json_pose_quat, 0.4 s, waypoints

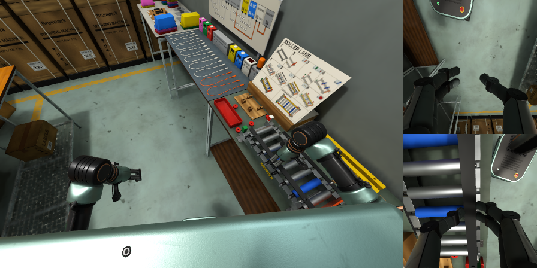R 358 -373 107, 1 -3 -100, -33 94 -3, 17, tips 0 -17 145, 12 17 146, -12 17 146. L 331 269 129, 21 0 -98, -15 99 -3, 36, tips 0 27 145, 12 -26 146, -12 -26 147. Base. Camera 123 -7 731, 56 -4 -83, -8 -100 0
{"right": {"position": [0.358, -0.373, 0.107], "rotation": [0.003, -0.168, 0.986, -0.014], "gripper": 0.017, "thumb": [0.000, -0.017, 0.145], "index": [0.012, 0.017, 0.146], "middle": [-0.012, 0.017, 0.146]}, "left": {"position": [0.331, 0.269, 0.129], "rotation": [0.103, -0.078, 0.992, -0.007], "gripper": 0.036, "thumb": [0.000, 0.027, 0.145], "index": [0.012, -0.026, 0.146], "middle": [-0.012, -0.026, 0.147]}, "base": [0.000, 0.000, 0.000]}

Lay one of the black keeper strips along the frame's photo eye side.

{"right": {"position": [0.355, -0.361, 0.105], "rotation": [0.006, -0.168, 0.985, -0.025], "gripper": 0.002, "thumb": [0.000, -0.002, 0.139], "index": [0.012, 0.006, 0.143], "middle": [-0.012, 0.006, 0.142]}, "left": {"position": [0.331, 0.270, 0.129], "rotation": [0.104, -0.074, 0.992, -0.008], "gripper": 0.035}, "base": [0.000, 0.000, 0.001]}
